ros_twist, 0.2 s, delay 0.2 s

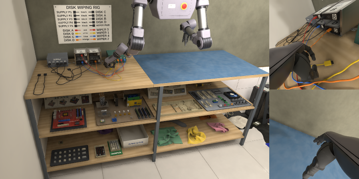R 321 -321 188, 0 0 -100, 94 -34 0, 96, tips 15 -12 123, 26 105 124, 5 106 125, -16 106 122, -40 102 103. L 207 417 28, 17 -4 -98, -17 -99 1, 5, tips 15 -32 108, 22 -61 110, 5 -44 75, -11 -40 66, -27 -38 60. Base. Camera -1477 660 736, 85 -24 -47, -25 -97 3

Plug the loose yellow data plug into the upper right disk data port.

right_twist: {linear: {x: 0.000, y: 0.000, z: 0.000}, angular: {x: 0.00, y: 0.00, z: 0.00}}
right_gripper: {position: 0.096}
right_thumb: {thumb_x: 0.000, thumb_y: 0.000, thumb_z: 0.000}
right_index: {index_x: 0.000, index_y: 0.000, index_z: 0.000}
right_middle: {middle_x: 0.000, middle_y: 0.000, middle_z: 0.000}
right_ring: {ring_x: 0.000, ring_y: 0.000, ring_z: 0.000}
right_little: {little_x: 0.000, little_y: 0.000, little_z: 0.000}
left_twist: {linear: {x: 0.036, y: -0.005, z: -0.026}, angular: {x: 0.00, y: 0.00, z: -0.13}}
left_gripper: {position: 0.005}
left_thumb: {thumb_x: 0.000, thumb_y: 0.000, thumb_z: 0.000}
left_index: {index_x: 0.000, index_y: 0.000, index_z: 0.000}
left_middle: {middle_x: 0.000, middle_y: 0.000, middle_z: 0.000}
left_ring: {ring_x: 0.000, ring_y: 0.000, ring_z: 0.000}
left_little: {little_x: 0.000, little_y: 0.000, little_z: 0.000}
cmd_vel: {linear: {x: 0.000, y: 0.000}, angular: {z: 0.00}}
